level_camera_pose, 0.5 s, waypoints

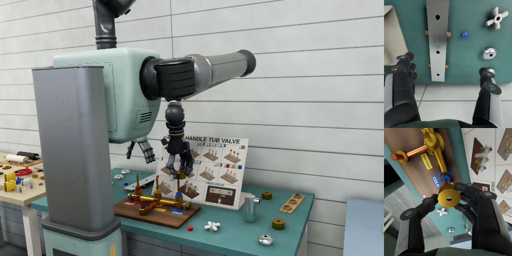R -61 380 1201, 4 100 4, 67 -5 74, 38, tips 0 -27 145, 23 22 146, 0 30 147, -23 18 145. L -285 410 1569, 0 100 1, -85 0 53, 126, tips 0 76 145, 23 -73 146, 0 -74 147, -23 -75 147. Base. Camera 545, -1 17 99, 100 4 0
R485595550504600504567495574038t500500500i500500500m500500500r500500500 L429602642500600501415500553126t500500500i500500500m500500500r500500500 B500500500

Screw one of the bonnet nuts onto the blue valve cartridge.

R483601551504600504567494574024t500512497i500497499m500485497 L429603642500600500416500554126t500499501m500500501
